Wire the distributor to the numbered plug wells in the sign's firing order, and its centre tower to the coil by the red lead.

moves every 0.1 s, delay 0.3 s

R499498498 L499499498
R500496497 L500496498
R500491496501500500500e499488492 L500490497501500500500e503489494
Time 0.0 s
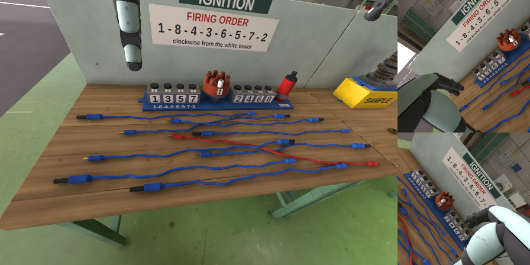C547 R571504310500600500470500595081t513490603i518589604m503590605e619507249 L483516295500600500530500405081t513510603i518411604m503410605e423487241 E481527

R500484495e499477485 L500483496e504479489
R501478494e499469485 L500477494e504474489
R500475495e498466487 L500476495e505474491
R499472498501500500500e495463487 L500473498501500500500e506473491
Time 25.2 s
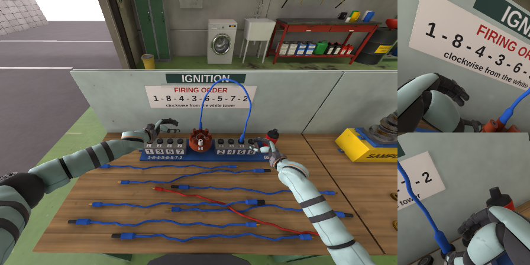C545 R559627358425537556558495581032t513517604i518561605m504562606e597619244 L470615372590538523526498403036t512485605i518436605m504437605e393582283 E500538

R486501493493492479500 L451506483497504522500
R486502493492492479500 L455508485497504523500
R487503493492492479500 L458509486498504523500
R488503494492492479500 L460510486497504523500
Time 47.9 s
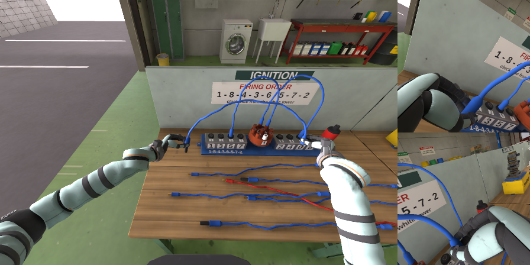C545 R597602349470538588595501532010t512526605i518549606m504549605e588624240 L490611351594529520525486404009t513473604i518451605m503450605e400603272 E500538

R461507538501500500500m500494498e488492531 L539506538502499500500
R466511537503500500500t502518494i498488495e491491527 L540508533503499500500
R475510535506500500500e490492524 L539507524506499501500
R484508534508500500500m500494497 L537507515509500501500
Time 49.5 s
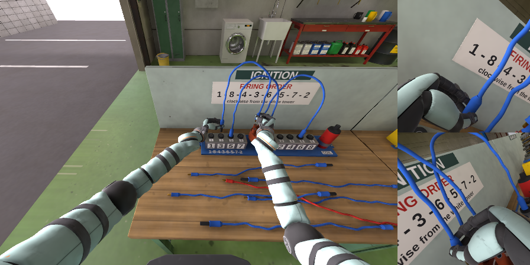C545 R569609386472520594596500528010t513526605i518549605m503549605e568620267 L525616380595520526526500403009t513473604i518451605m503450605e445602288 E500538

R501504498499500495500 L501507499501500502500
R501505498500500496500 L500507499
R501506499 L500506499500500501500
R500506499 L500506498
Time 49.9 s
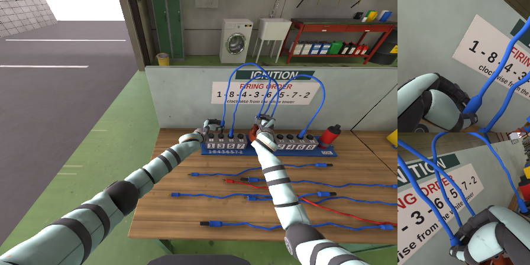C545 R570610385474522594596495528010t513526605i518549606m503549605e569620267 L526619380594522526526501403010t513473604i518451605m503450605e446602288 E500538

R499506499 L499509498
R499505499 L499509499
L499505499
Rt500514496i499490497m501495498
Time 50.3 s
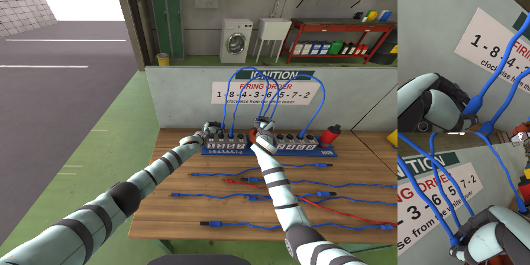C545 R570614385474523594596493528010t513526605i518549606m503549605e569620266 L526623380594523526526501403012t513475605i518450605m503450605e448603287 E500538

Rt500515495i499489496
R499500499t500517494i499488495m501494497
Ri499487495 L500498499
hold
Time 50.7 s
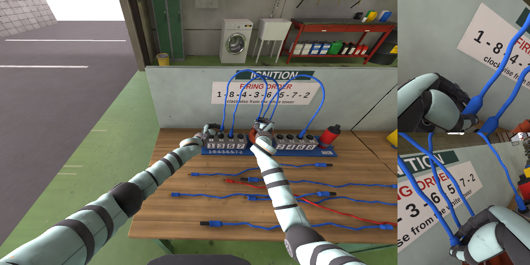C545 R570615385474522594596493528010t513527605i518549606m503549605e569620266 L526625380594523526526501403013t513475605i518450605m503449605e449603287 E500538

hold
R500503499 L500502498500500499500
R499507499499500501500t502528487i498480491m500490495e502499501 L500505498t504472487i498518492m501510494
R499509500t505541475i497471483m501484492 L499506498t506459475i498527485m501516491
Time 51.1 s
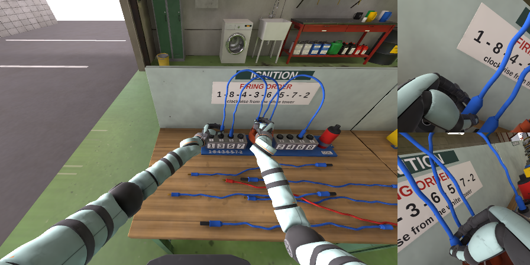C545 R570615385474522594596493528009t513527604i519549606m503549605e569621266 L526625380594523526526501403013t513475605i518450605m503449605e450603287 E500538

R500510501499500501500t506544471i497468480m501483490 L499508498499500500500t507456471i499530482m501517490
R499508501i498467479 L500507499499500500500t507458472m502518490
Rm503484491
hold
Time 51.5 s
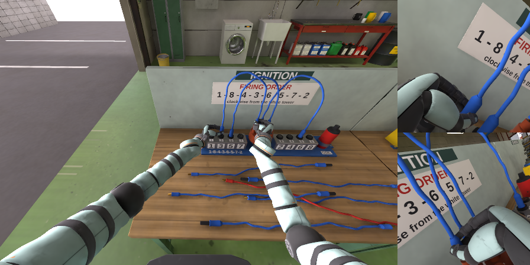C545 R570617386474522594596494528008t513528604i517549606m501548605e569621267 L526626380594521526526501403011t513473604i516449605m501449605e451603288 E500538

Rt504542471
hold
hold
hold
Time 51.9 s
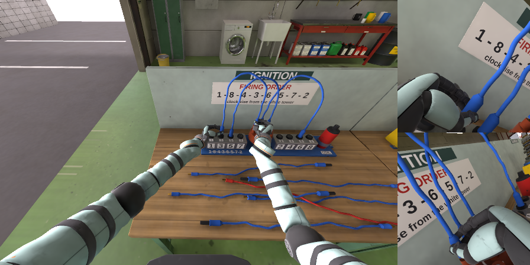C545 R570617386474522594596494528007t515529604i519549606m504548605e569621267 L526627381594521526526501403011t515473604i518449605m505449605e452603288 E500538

hold
R499508501
R499510501498500501500
R499512501t505542471i496468480 L500505499
R498512502 L500506500
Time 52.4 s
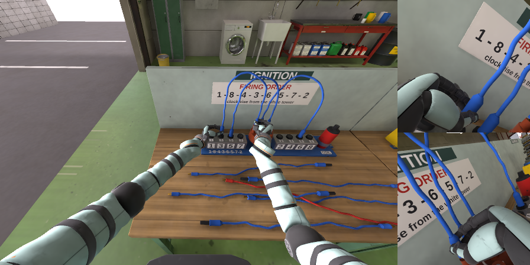C545 R570618386474522594596494528007t515529604i519549606m504548605e569621267 L526627381594521526526501403011t515473604i518449605m505448605e452603288 E500538

R498512502 L500507500
R497509501 L500508500499500500500
L500511500
R498509502 L500514499t504459473
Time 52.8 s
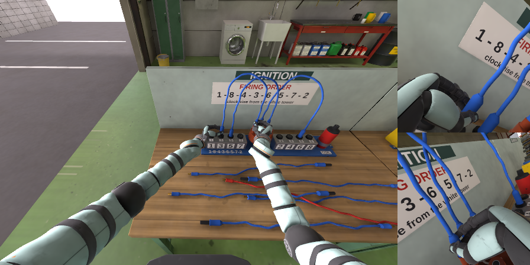C545 R570619387474522594596495528007t516529604i519550606m504548605e569621268 L526627381594520526526501403011t515472604i518449605m505448605e452603289 E500538

R499505502 L500514499
R499501502 L500517499t505459472m499518491
R500499502 L500518499
R500498502 L501516499
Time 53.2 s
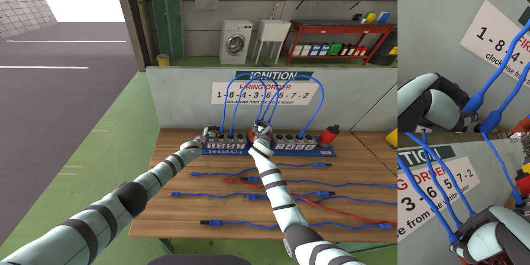C545 R570619387474522594596494528007t516530604i519550606m504549605e568621268 L526629381595519526526502403011t516472604i518448606m505448605e453602289 E500538

R499498501 L501509498
L500507497
R500498501 L500503498
R500497501 L499499498
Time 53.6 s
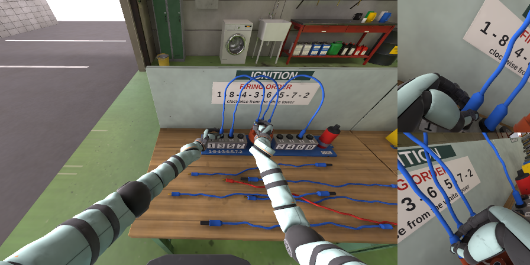C545 R570618386474523594596495528007t514530604i519550606m503549605e569621267 L526632380595519526526501403011t517472604i519448606m506448605e456602288 E500538

R500496501 L499497498
R500496501500500500500 L499495499
hold
R500496500t507542470
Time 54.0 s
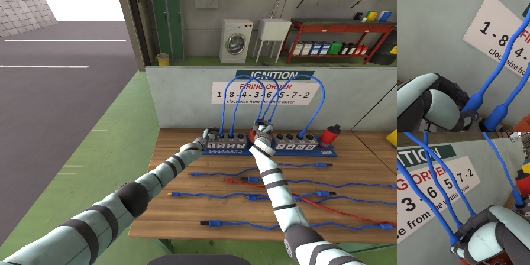C545 R570618386474524594596495528007t514529604i519550606m503549605e568621266 L526632380594521526526501403011t515472604i518448606m506448605e454602287 E500538

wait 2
R500498500t504524489i498482492m501491496 Lt503476489i499517493m499509496
Rt499500500i500499500m500499500 L499498498t501500500i500501500m500501500
R500498499t500499500i499501500m500501500 Lt500501500i500499500m500499500
R500497497t499499500i499502500m500502500 L496498498t500501500i500498500m501498500
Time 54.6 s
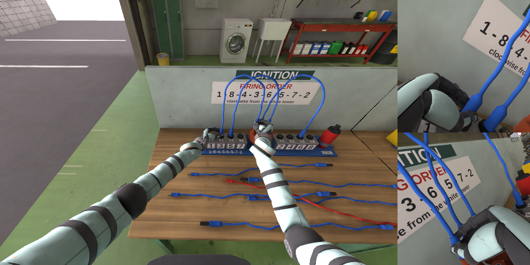C545 R570618385474524593596495528007t513530604i519550606m503549605e568621265 L526631379594521526526500403011t514472604i518448606m506448605e453603286 E500538

R502495489t500500499i499502499m500502499 L488496496t500501500i500498500m501498500
R505493480t500499499i500503499m500503499e509506485 L479493493t501501500i500498500m501497500
R507490471500499499500t500493500i499508499m500508500e514508478 L470491489t500508500i500493500m499492500
R509490465498498497500t500488501i499512500m500513501e517508472 L463490485500501502500t499512500i500488499m498487499
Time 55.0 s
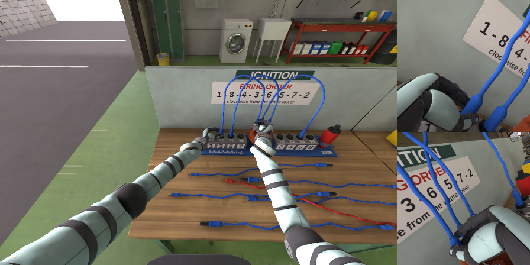C545 R570618385474524593596495528012t513526604i519551607m503550605e568621265 L525631379594521525526501403016t514475604i518446606m505446606e452603286 E500538

R511492463495495493500t500489501i499511500e527505471 L458492477499502508500i500490499m498491499
R512494463491492489500e537499472 L455495470498502514500e435493492
R512496464489490487500e544492473 L455497466498503517500i500498500m499499500e435484492
R511498466488488485500 L456497465498504519500e440476493
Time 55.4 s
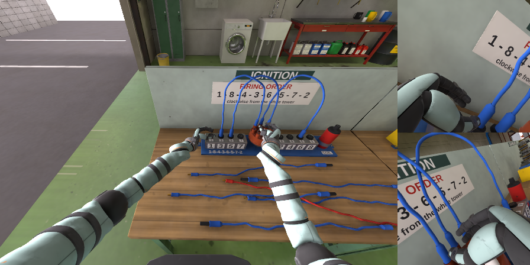C545 R574615373473526593595494530024t513521604i519558605m503557605e574624255 L513628375594522525526501403029t514481604i518440606m505439606e436608283 E500538

R510501469487487484500 L460499467498504520500e448471495
R509503472486487484500i500499500 L464500471498503520500e458467497
R509505475486487483500 L467500474497503520500e466466499
R508506477487487483500 L469500476497504521500
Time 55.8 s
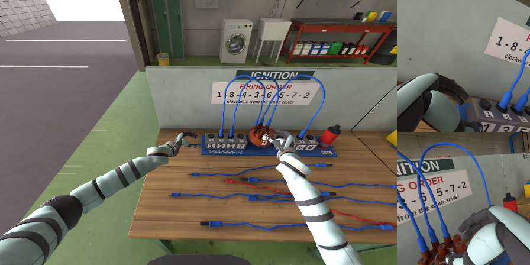C545 R579614357467545583588482545037t513514605i518565605m503564605e593622243 L493627361586546521522504403040t513487604i518434605m504434605e408603278 E500538

R507508478486487484500 L472501478497504521500
R506509480486488484500 L474502480497503520500
R506509481487488484500 L475502481497503520500
R505509482486487484500 L476502481497504521500
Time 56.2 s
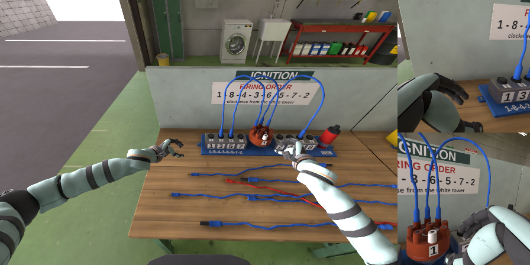C545 R583618346468569564571472565037t513514605i518564605m503564605e611610236 L478629349569571516516506402041t513487604i518434605m504434605e391589276 E500538

R505510482486487484500 L477501481498504521500
R505510482487488484500 L478501482498503521500
R505510482487488484500 L477503482497503521500
R504510482486488484500 L477503482497503521500
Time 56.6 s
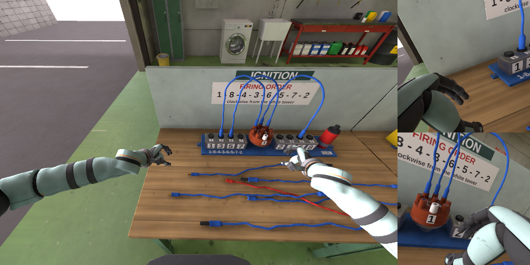C545 R586624336479589540546473585037t513514605i518564605m503564605e625593235 L465631339541591509508506401041t513487604i518434605m504434605e384577275 E500538

R504510482486488484500 L477503481498503521500e498488503
R504511482487488484500 L477503481498503520500
R503512481487488485500 L479504482497503520500
R503511482488489487500 L481505482498502518500
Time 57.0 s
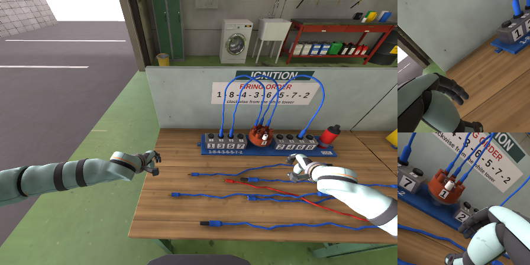C545 R589629328495598521526481595037t513514605i518564605m503564605e629584236 L455633331515599505503504400041t513487604i518434605m504434605e382573275 E500538

R502513483492493491500 L487509484499501512500
R500513486496497495500 L493511487499501506500
R500507491 L497507492
L499501497500500501500
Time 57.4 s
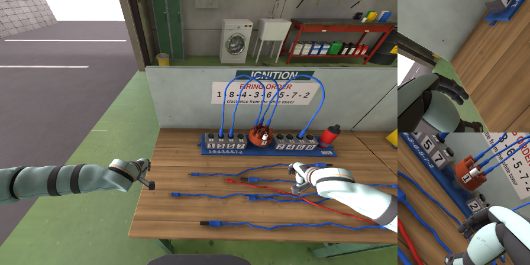C545 R591635320516599503506496600037t513514605i518564605m503564605e631578239 L445635323486599502498501400041t513487604i518434605m504434605e382571276 E500538

hold
R499499500
hold
hold
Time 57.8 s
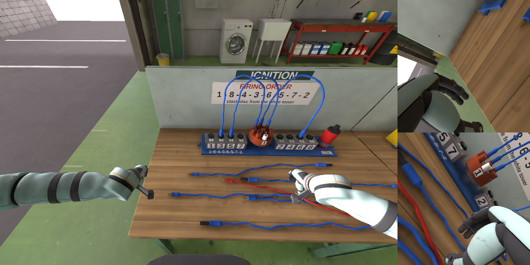C545 R592638316520598500503500600037t513514605i518564605m503564605e631579238 L443638319481598501497500400041t513487604i518434605m504434605e382573275 E500538

B500498500
B501492500
R501499499 B501483500
B502474499
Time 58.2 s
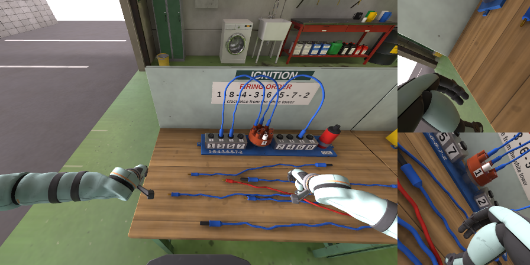C545 R592639316520598500503500600037t513514605i518564605m503564605e631579238 L443638319481598501497500400041t513487604i518434605m504434605e382573275 E500538

B502466499
B503458499
B503451498
B504446498
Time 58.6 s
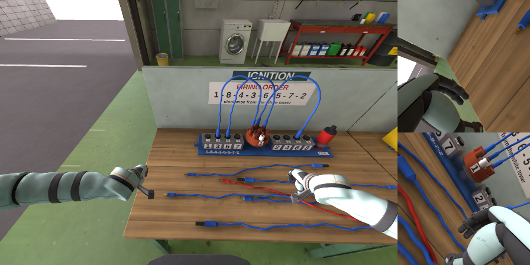C545 R593638316521598500503500600037t513514605i518564605m503564605e633579238 L444639319481598501497500400041t513487604i518434605m504434605e384573275 E500538

B504441499
B504437499
B505434498
B505433498
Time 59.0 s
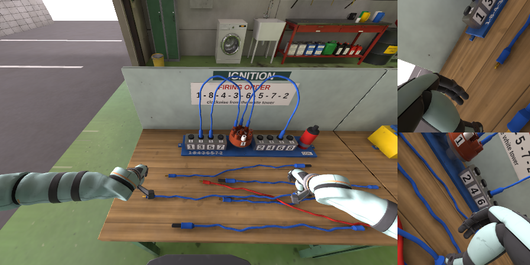C545 R592638316520598500503500600037t513514605i518564605m503564605e631579238 L443638319481598501497500400041t513487604i518434605m504434605e382573275 E500538

B505433498
B504434498
L499499499 B504435498
B504438498
